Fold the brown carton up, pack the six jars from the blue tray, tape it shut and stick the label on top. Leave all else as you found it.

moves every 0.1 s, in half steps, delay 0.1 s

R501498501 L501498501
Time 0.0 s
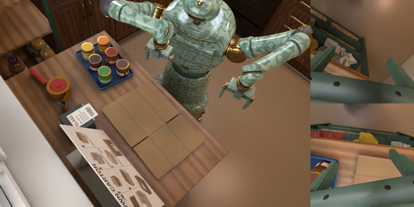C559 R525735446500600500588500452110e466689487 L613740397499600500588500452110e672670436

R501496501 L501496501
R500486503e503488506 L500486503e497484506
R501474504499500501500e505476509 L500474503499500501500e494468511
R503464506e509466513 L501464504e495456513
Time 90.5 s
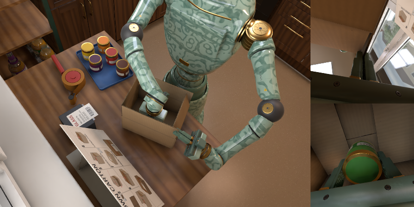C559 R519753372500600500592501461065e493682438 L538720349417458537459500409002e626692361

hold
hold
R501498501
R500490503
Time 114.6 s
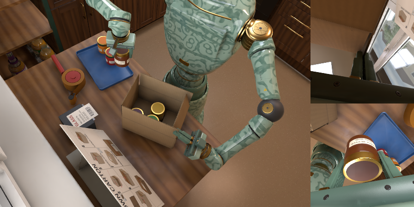C559 R484704427500599511400501498065e451664481 L538720349417458537459500409002e626692361

R532462385499460501500e560460394
R560476397501466501500e568468400
R590488415503472503500
R610500433506480503500
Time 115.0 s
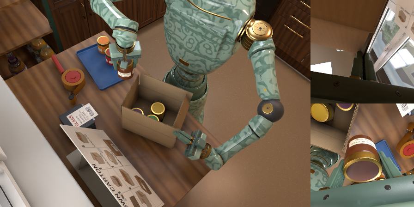C559 R493697403497599511404500472065e466657459 L538720349417458537459500409002e626692361

R599530451508486503500
R573562467510490505500
R534602490510494505500
R505628506510498505500
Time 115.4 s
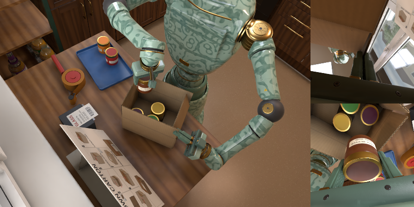C559 R511706394492598518407500462065e478664446 L538720349417458537459500409002e626692361

R490640518508500503500
R487638521507500502500
R491636517504500502500
R498628510
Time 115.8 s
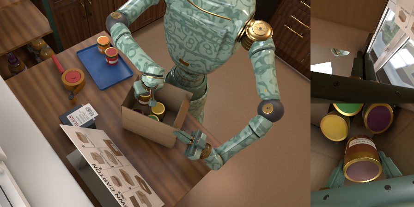C559 R509732396491597523408500462065e478680446 L538720349417458537459500409002e626692361

R501596504
R501560504
R500528503
hold
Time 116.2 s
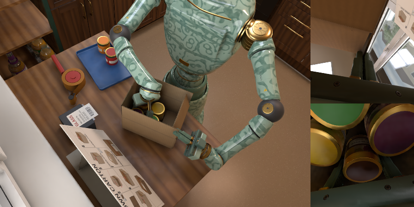C559 R509753397490597524408500462065e480695448 L538720349417458537459500409002e626692361

hold
hold
R500498500500500500500
hold
hold
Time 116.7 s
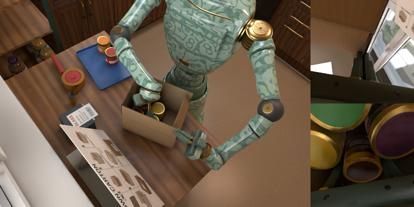C559 R509753397490597524408500462065e480695448 L538720349417458537459500409002e626692361

hold
R501500501500500500510 L501498501500500500523
hold
hold
